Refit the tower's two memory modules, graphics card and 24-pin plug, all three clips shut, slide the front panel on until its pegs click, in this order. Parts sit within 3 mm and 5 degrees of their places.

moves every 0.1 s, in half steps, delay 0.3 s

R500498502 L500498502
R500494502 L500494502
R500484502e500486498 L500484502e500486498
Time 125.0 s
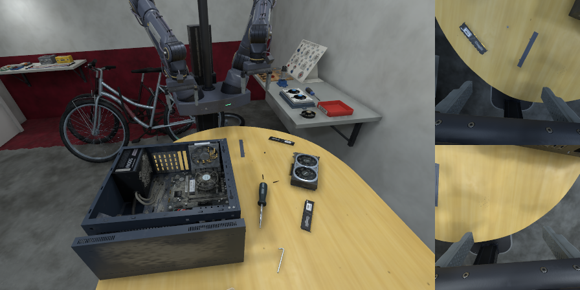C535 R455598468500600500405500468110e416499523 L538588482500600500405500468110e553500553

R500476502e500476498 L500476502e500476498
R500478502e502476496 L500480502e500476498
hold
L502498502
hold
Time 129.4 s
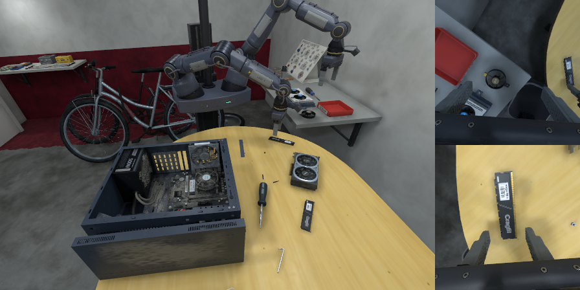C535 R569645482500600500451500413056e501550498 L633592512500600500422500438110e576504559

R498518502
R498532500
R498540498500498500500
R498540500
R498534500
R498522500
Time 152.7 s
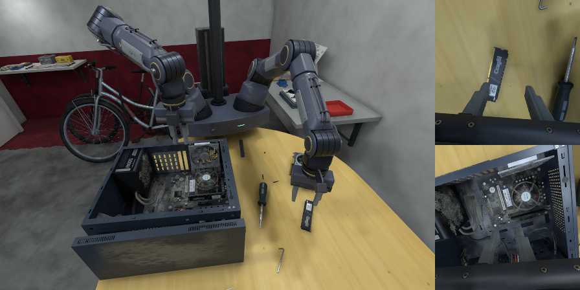C535 R465592388500600500600500490024e410513440 L566640363500600500406500533056e563541431

L500498502
hold
hold
hold
R500500502
L498498502
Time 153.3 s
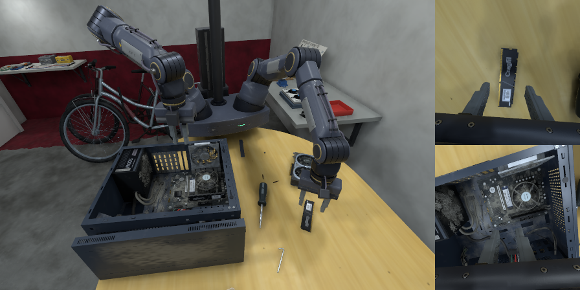C535 R465592388500600500600500490024e410513440 L570644362500600500410500544056e566545430

hold
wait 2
L500508500
L498518498
L497534494
L495544489
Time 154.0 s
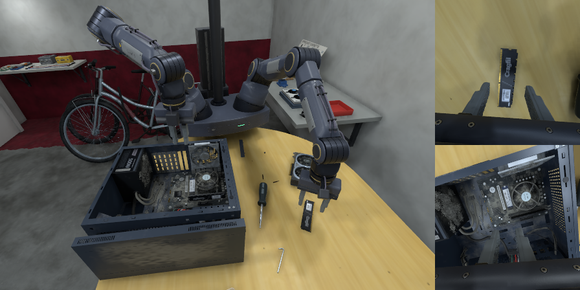C535 R465592388500600500600500490024e410513440 L570644362500600500410500544056e565545430

L497546492498498500500
L498536496
L500526500
L500516502500500500460
L500506502500500500460
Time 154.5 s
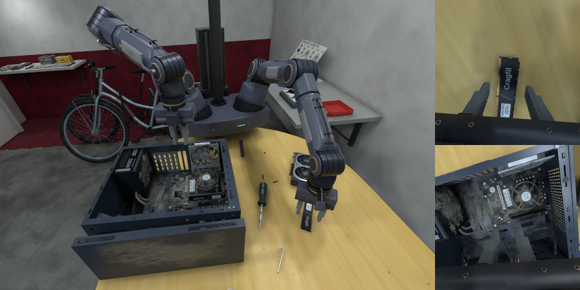C535 R465592388500600500600500490024e410513440 L569653360500600500410500543056e565553427

L500500502500500500460
hold
L502498502500500500460
L502498502500500500490
L500496502500500500490
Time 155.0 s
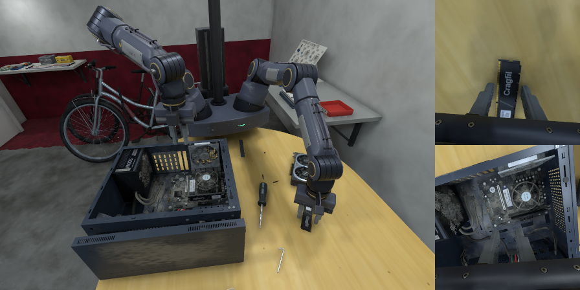C535 R465592388500600500600500490024e410513440 L569657360500600500410500543036e564556426

L500486502500500500490
R502498502498500498500 L500472502
R514496502497502496500 L495450505500500502500
R532494498493504491500 L487432509501502508500
R561488493486508480500 L472420519504502519500e512450518
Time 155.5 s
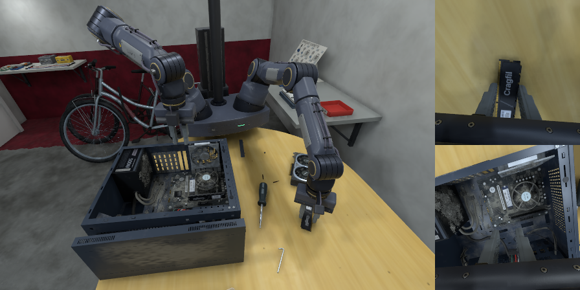C535 R465592388500600500600500490024e410513440 L569656360500600500410500543033e564556426

R586484490481510474500 L458418529509504529500e520456519
R602482490480512467500 L444414534509506539500
R610480489478514465500 L439414537511506544500
R612478489478514463500e514504484 L437414541511504546500
R612478489480514461500 L435410541511506546500
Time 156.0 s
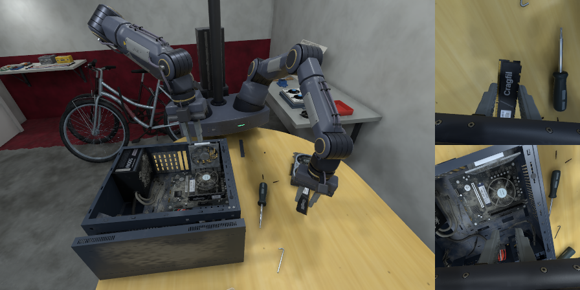C535 R477590386512599490598486486024e411512440 L563639363488599503411488544033e567543431

R610478487480512461500 L435410541511506546500
R606480487480512463500 L435412539511504546500
R594488485484510468500 L439414537509504545500
R578500485489506475500 L446420534507504541500
R558516483494504485500 L459440525506504531500
